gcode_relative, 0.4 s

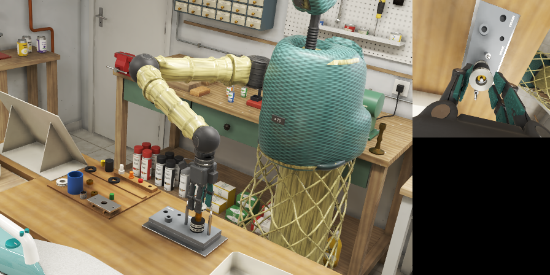R 698 62 145, 0 0 -100, -99 -14 0, 45. Camera 1878 1053 1042, -70 -59 -39, -67 74 9

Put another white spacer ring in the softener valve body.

G91 G1 X0.1 Y-0.3 Z-27.7 A0.0 B0.0 C0.0 S39.7
